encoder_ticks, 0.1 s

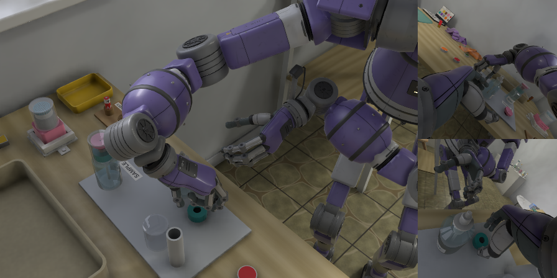R joints 86 55 -42 74 103 -107 -98, 479 -335 49, -1 0 -100, -42 91 0, 50, tips 15 14 125, 24 80 126, 6 79 126, -10 40 66. L joints 63 -17 -95 99 -39 -82 146, 320 -339 89, 33 -89 -31, -94 -35 0, 68, tips 15 -5 125, 21 -88 125, 4 -89 125, -12 -89 122. Torso joints 311. Base. Camera 959 -62 769, -63 -32 -70, -45 89 0
3022,2677,1575,2894,3219,832,932,50,15,14,125,24,80,126,6,79,126,-10,40,66,2764,1857,970,3171,1600,1115,3709,68,15,-5,125,21,-88,125,4,-89,125,-12,-89,122,311,0,0,2048

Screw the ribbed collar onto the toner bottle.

3018,2677,1574,2892,3217,835,930,50,15,14,125,24,80,126,6,79,126,-10,40,66,2764,1857,970,3171,1600,1115,3709,68,15,-5,125,21,-88,125,3,-88,125,-12,-89,122,311,0,0,2048
